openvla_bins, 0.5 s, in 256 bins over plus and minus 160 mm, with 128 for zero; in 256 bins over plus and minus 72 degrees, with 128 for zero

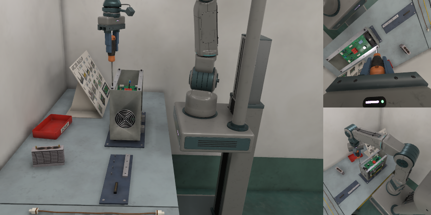R -191 -228 1132, -5 93 37, -46 31 -83, 31. Base. Camera 639, 6 -92 -38

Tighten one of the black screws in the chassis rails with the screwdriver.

126 132 130 128 128 128 51 128 128 128
